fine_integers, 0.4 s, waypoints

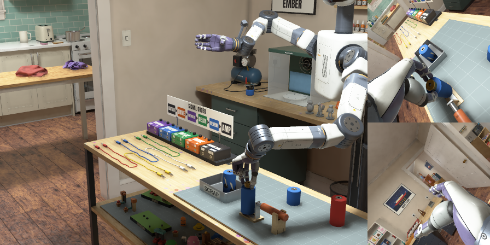R 600 -116 567, 49 87 7, 86 -50 14, 96, tips 15 -12 123, 21 106 124, 4 106 125, -13 107 122, -28 104 102. L 538 449 136, -1 1 -100, -29 96 1, 33, tips 15 -23 124, 24 -71 125, 6 -71 125, -10 -41 63, -21 -38 58. Base. Camera 884 2024 827, -7 -96 -28, -100 8 -1
59979,-11624,56746,-14793,-10030,-17255,9600,1494,-1202,12307,2112,10564,12424,394,10632,12533,-1255,10667,12163,-2813,10436,10223,53793,44878,13570,4646,-31006,-128,3323,1496,-2275,12437,2397,-7111,12504,614,-7085,12495,-976,-4078,6347,-2105,-3809,5789,0,0,0

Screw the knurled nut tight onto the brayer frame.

60019,-11635,56753,-14798,-10017,-17262,9600,1492,-1201,12307,2112,10562,12425,393,10631,12533,-1256,10666,12164,-2814,10435,10224,53755,44740,13629,17108,-26331,26,3280,1498,-2329,12437,2405,-7114,12506,574,-7044,12498,-976,-4060,6490,-2105,-3909,5889,-2,-2,-2
